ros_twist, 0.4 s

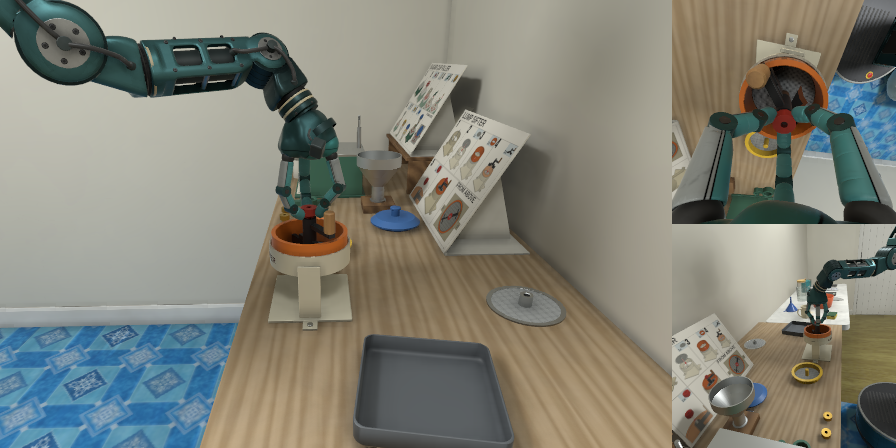R 524 200 172, -1 0 -100, -94 35 1, 20, tips 0 -19 151, 17 10 152, -15 9 151. Base. Camera 537 -489 412, 4 93 -36, 100 -5 0

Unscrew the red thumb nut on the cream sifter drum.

twist: {linear: {x: 0.003, y: 0.000, z: 0.002}, angular: {x: 0.00, y: -0.01, z: 1.18}}
gripper: {position: 0.018}
thumb: {thumb_x: 0.000, thumb_y: -0.064, thumb_z: 0.036}
index: {index_x: 0.087, index_y: 0.049, index_z: 0.069}
middle: {middle_x: -0.081, middle_y: 0.045, middle_z: 0.062}
cmd_vel: {linear: {x: 0.000, y: 0.000}, angular: {z: 0.000}}
